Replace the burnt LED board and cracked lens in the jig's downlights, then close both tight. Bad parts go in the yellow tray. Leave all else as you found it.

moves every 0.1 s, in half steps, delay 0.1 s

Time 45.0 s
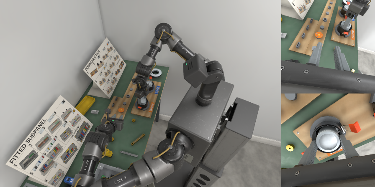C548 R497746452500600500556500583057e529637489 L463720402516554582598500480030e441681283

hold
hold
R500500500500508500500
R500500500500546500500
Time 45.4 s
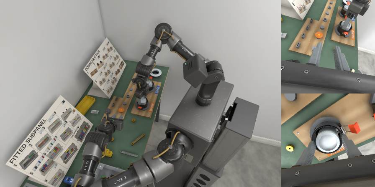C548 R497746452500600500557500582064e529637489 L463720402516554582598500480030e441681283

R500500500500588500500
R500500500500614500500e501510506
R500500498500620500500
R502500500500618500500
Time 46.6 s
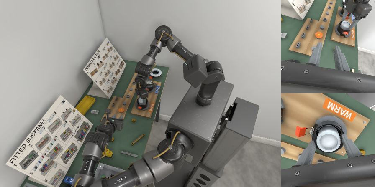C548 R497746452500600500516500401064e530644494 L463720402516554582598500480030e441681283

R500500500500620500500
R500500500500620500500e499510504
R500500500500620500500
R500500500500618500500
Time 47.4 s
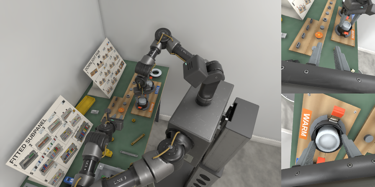C548 R497746452499600500400500494064e530650497 L463720402516554582598500480030e441681283

R500500498498620500500e501512504
R500500500498620500500
R500500500500618500500
R502500500500620498500
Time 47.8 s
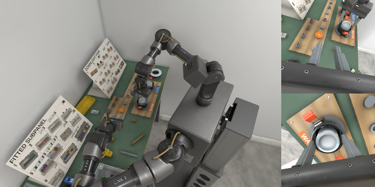C548 R497746452499600500429500570064e530652498 L463720402516554582598500480030e441681283

R502500500500620498500e498494498
R500500500500620500500e501482496
R500498500500610500500
R500500500500572500500
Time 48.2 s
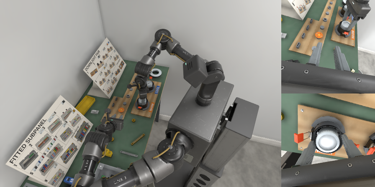C548 R497746452500600500502500600064e530652497 L463720402516554582598500480030e441681283

R500500500500530500500
hold
hold
R500500500500500500460
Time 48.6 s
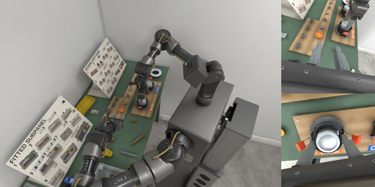C548 R497746452500600500516500599064e530652497 L463720402516554582598500480030e441681283

R500500500500500500460
R500500500500500500460
R502500500500500500490
R502500500500492500490
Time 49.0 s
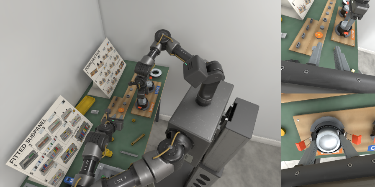C548 R497746452500600500516500599056e530652497 L463720402516554582598500480030e441681283

R500500500500454500490e502490500
R500500500500410500500
R500500500500386500500
R500500502500382500500e501484494
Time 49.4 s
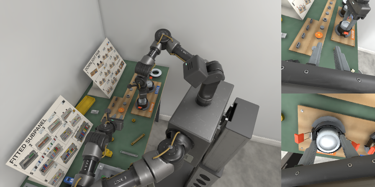C548 R497746452500600500465500594056e530651497 L463720402516554582598500480030e441681283

R500500502500382500500
R500500502500380500500
R500500502500380500500
R500500502500380500500e499482492
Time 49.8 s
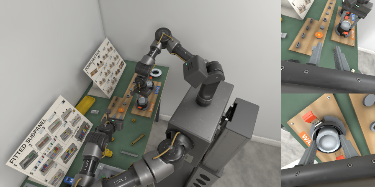C548 R497746452500600499407500537056e530648496 L463720402516554582598500480030e441681283

R500500502502382502500
R500500502502382502500
R500500502502380500500
R500500502500380500500e499486492
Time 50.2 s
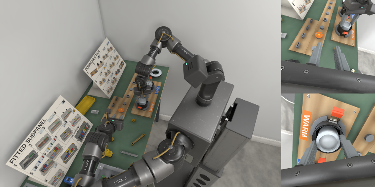C548 R497746452500600500410500456056e530646494 L463720402516554582598500480030e441681283

R500500502500382500500
R500500502500380502500
R500500502502380502500e500482490
R500500502502382500500
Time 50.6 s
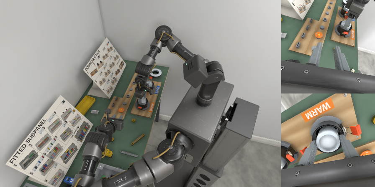C548 R498746452500600500472500404056e530643493 L463720402516554582598500480030e441681283

R498500502502382500500
R498500502500380500500e500484490
R498500502500382500500
R498500502500382502500
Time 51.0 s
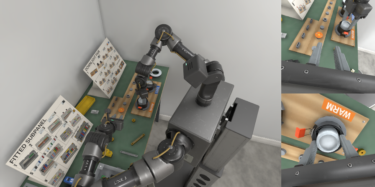C548 R497745452500600500552499415056e530640491 L463720402516554582598500480030e441681283

R500500500500380502500
R500500500500380502500e498482486
R500500500500380500500
R500500500500380500500
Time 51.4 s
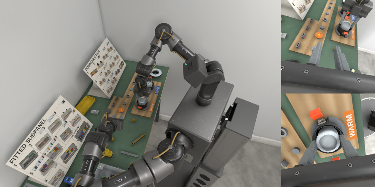C548 R497745452500600500598500482056e529637489 L463719402516554582598500480030e441681283

R500500500500380500500
R500500500500382500500
R500500500500380500500e498484486
R500500500500388502500
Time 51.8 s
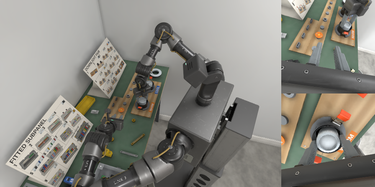C548 R497745452500600500580500560056e529634486 L463720402516554582598500480030e441681283

R500500500500426500500
R500500500500470500500
hold
hold
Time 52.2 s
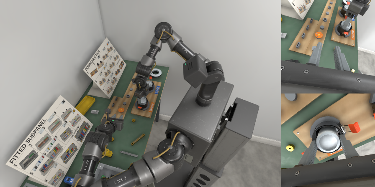C548 R497745452500600500556500583056e529633485 L463720402516554582598500480030e441681283

R500500500500500500510
R500500500500500500508
hold
hold
R500500500500524500500
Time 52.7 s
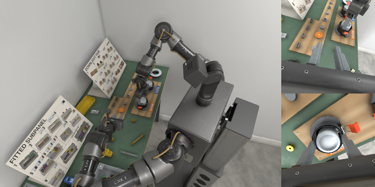C548 R497745452500600500556500583064e529633485 L463720402516554582598500480030e441681283

R500500500500568500500
R500500500500604500500e501508508
R502500500500616500500
R502500500500620500500
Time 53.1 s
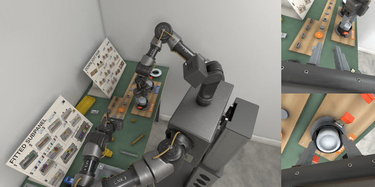C548 R497745452500600500594500535064e529635487 L463720402516554582598500480030e441681283

R500500500500620500500
R500500500500618500500e501510508
R500500500500618500500
R500500500500620500500
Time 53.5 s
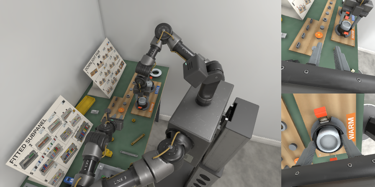C548 R497745452500600500589500454064e530638489 L463720402516554582598500480030e441681283

R500500500500618500500
R502500500500620500500e501510506
R500500500500618500500
R500498500502620500500
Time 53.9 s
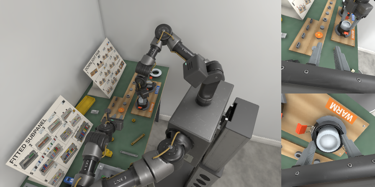C548 R497745452500600500526500403064e530640491 L463720402516554582598500480030e441681283

R500500500500620500500
R500500500500618500500e501512508
R500500500500618500500
R500500500500620498500
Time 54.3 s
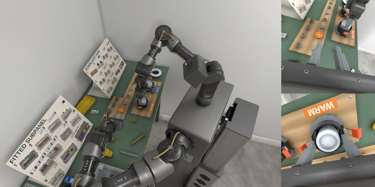C548 R497745452500600500445500416064e530643493 L463720402516554582598500480030e441681283

R502500500500618500500e501510506
R502500500500618500500
R500500500500620500500
R500500500500620500500e499512506
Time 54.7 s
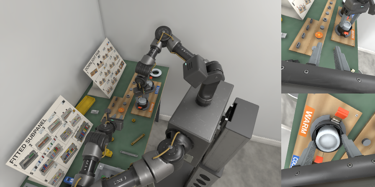C548 R497745452500600500401500484064e530646495 L463720402516554582598500480030e441681283

R500500500500618500500
R500500500500620500500
R500500500500618500500e501512506
R500500500500618500500
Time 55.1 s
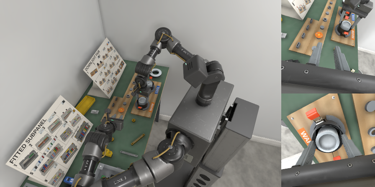C548 R497745452500600500422500563064e530649496 L463720402516554582598500480030e441681283

R502500500500618500500
R500500500500620500500e501508506
R500500500500618500500
R500500500500594500500
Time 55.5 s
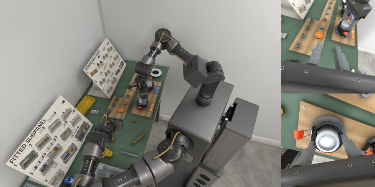C548 R497745452500600500493500600064e530651497 L463719402516554582598500480030e441681283

R500500500498552500500
hold
hold
hold
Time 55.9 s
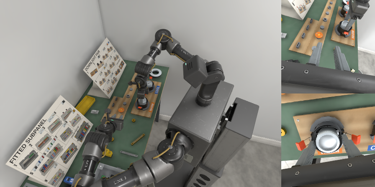C548 R497745452500600500516500599064e530652498 L463720402516554582598500480030e441681283

R500500498500498500460
R500500498500500500460
R500500500500500500460
R502500500500500500460
R502500500500500500490
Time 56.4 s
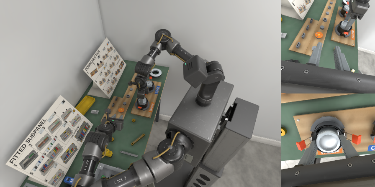C548 R497745452500600500516500599056e530652498 L463720402516554582598500480030e441681283

R502500500500500500490
R500500500500474500490
R500500500500430500500
R500500500500396500500e499484494
R502500502500384500500
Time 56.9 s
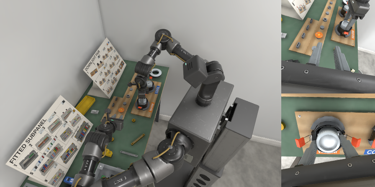C548 R497745452500600500485500599055e530651497 L463720402516554582598500480030e441681283

R502500502502380500500
R500500502502382500500e499486494
R500500502500382500500
R500500502500380500500
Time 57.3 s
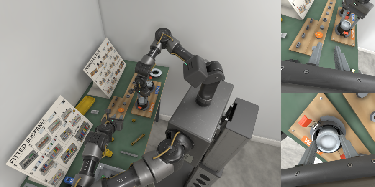C548 R497745452500600500417500556055e530648496 L463720402516554582598500480030e441681283

R500500502502380502500e499482492
R500500502502380502500
R500500502502380500500
R500500502500380500500e500482490
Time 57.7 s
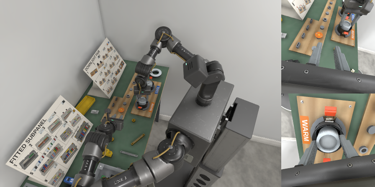C548 R498745452500600500403500476055e530645494 L463719402516554582598500480030e441681283

R499500504500380500500
R500500502500382502500
R498500502500382502500
R498500502500380502500
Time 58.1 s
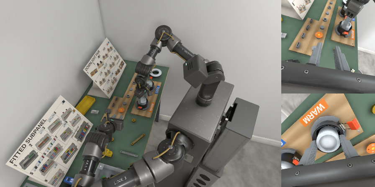C548 R498745452500600500452500412055e530643493 L463719402516554582598500480030e441681283

R498500502500380502500e500482488
R498500502502380502500
R498500500502382500500
R498500500500382500500
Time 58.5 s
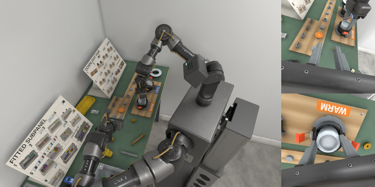C548 R498745452500600500534500406055e530640491 L463719402516554582598500480030e441681283

R500500500500382500500e499486492
R500500500500380500500
R500500500500382500500
R500500500500382500500e500484490
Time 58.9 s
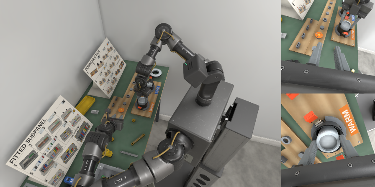C548 R497745452500600500592500462055e529637489 L463719402516554582598500480030e441681283

R500500500500380500500
R500500500500382500500
R500500500500380500500e500486488
R502500500500380500500
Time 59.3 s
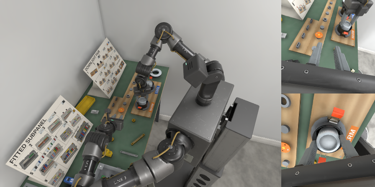C548 R497745452500600500591500542055e529634487 L463720402516554582598500480030e441681283

R502500500500404500500
R500500500500452500500
hold
hold
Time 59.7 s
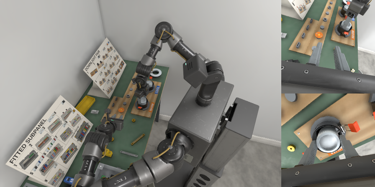C548 R497745452500600500556500583055e529633486 L463720402516554582598500480030e441681283

R502500502500500500500
hold
hold
R500500500
R500500500502500500510
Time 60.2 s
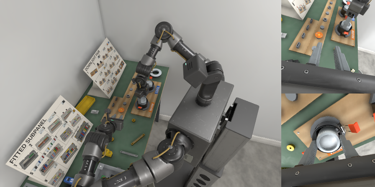C548 R497745452500600500556501583055e529633486 L463720402516554582598500480030e441681283

R500500500500500500508
R500500500500500500500
hold
R500500500500516500500
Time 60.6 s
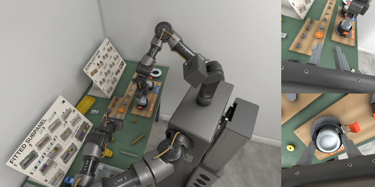C548 R497745452500600500556500583063e529633486 L463720402516554582598500480030e441681283

R500498500500560500500
R500500500500598500500e501508506
R500500500500616500500
R502500500500620500500
